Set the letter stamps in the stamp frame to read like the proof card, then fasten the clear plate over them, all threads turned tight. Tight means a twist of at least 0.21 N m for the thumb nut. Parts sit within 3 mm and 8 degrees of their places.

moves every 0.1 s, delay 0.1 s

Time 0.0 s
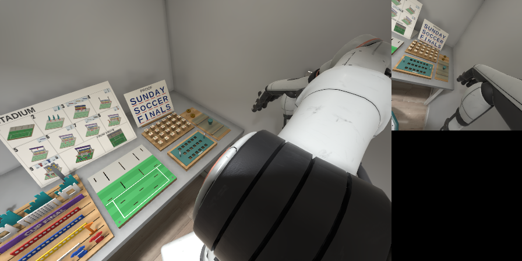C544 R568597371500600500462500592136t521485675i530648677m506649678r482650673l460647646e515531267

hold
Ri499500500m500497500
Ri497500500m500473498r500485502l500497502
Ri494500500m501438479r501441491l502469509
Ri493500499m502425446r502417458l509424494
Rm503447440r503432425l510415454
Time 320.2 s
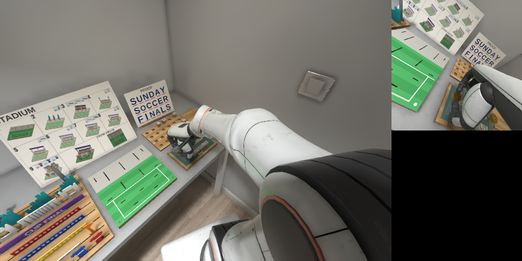C544 R483646373500600500427500568016t524540654i525590656m509564589r486561579l468559572e526530267

R499500500499473500500
R500500500499473500500
R500501500499474500500
R500501499499473501500t500501500
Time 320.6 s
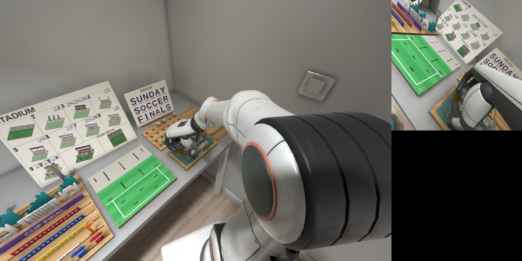C544 R482646373500600501406500535016t524540654i526590657m509564589r486561579l468559572e524530279

R500500499499473500500i500500499
R500500500499476500500i499500499
R500500500498485500500i499502500m500499503r500499502l501499502
Rm500499504
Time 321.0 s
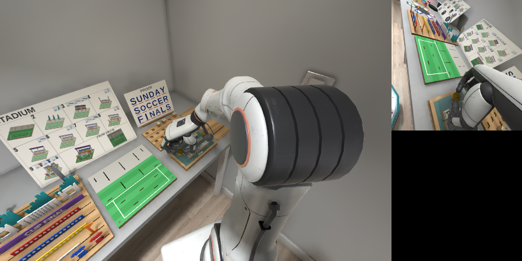C544 R482646373499600501400499499015t524540654i525590656m509564589r486561579l468559572e523531290

R501500499i500501500r500499502
Rr500500502l501499502
Rr500500501
Rt500501500i499500500m500499504r500499504l501499504
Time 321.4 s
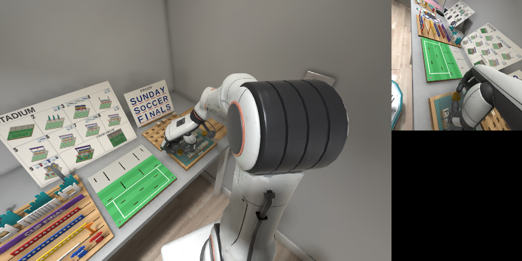C544 R482647373500600499400500497015t524540654i525591656m509563593r486560582l469558575e523531290

Rt500507500i500495501m500499512r500497511l501498510
R500500499500501500500t500508500i500493501
R500500499500502500500t501504498i501497498m500500505r500499505l500499504
R500500499t501509495i501494495m500500497r500501497l500501497
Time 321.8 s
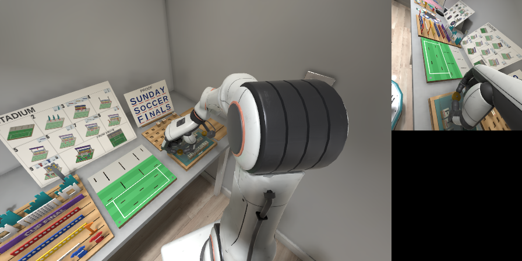C544 R482646373500600499400500498010t524543655i525587657m509562604r486557593l470555584e523531290

R500500499500508500500t502516492i502488492m500500495r500500496l501501496
R500499500500519500500t502516493i502488494m500500495r500500496l501501496
R500498499501525499500t503517494i503486495m500500496r500500496l501501497
R501498499501527499500m500500496r500500496l501501497
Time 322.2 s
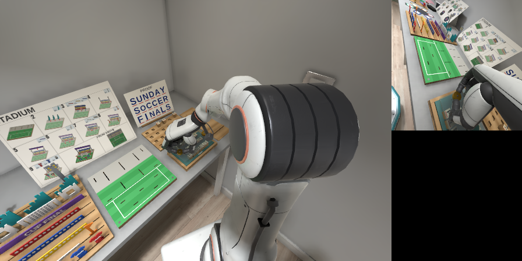C544 R482647373500600499401500517007t523545653i525586654m509562599r486557588l470557580e524530283

R501499499501527500500m500500496r499501496l500501497
R501499498501527500500t504518493m500500496r499501496l500501497
R500499498501527499500m500500496r500501496l500501497
R500500498501527499500i501486493m500501496r500501497l500501497
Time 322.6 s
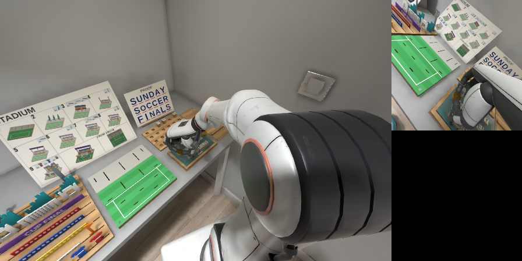C544 R483647373499600499415500553007t522546654i527586655m509562593r486558583l469558576e525530270

R501500498501525499500
R501500499501522499500m500502498r499502498l500501498
R501500499501520499500
R501500499501517499500
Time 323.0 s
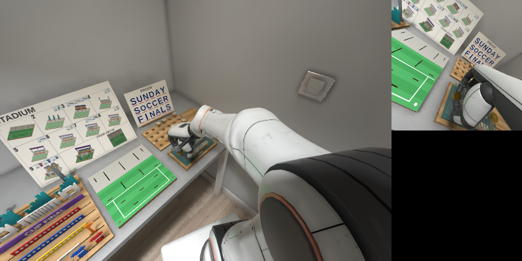C544 R483647372500600499437501577007t522546654i525586655m509563590r486559581l469559573e527531263

R500500499501515499500
R501500499501514500500
R501500499500514500500
R501500499500514499500t507517492r500501499
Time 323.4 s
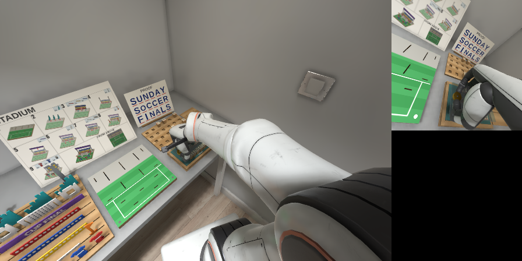C544 R483647372499600499456500590008t521546654i525586655m509564589r485560580l469560572e530532259

R501500500500513499500
R501500500500514499500
R500500500500498500500
hold
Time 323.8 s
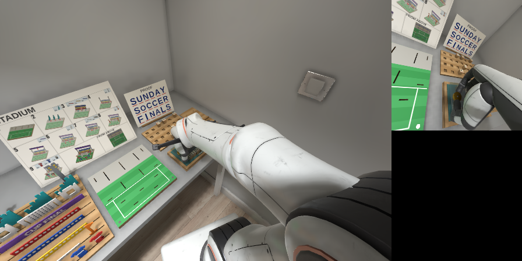C544 R483647372500600499475501597008t520546654i525586655m509564589r486561579l469560572e532532259

R501499500
hold
hold
R501500500500505500500t508518492i502487494
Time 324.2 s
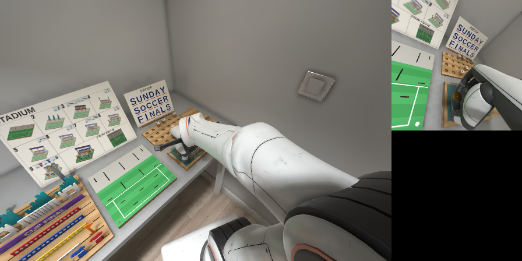C544 R483647372500600499468501595008t521546654i525586655m509564589r486561579l469560572e531532258

R501500499500510500500
R501499499500511500500
R501500499500511500500
R501500500500512499500
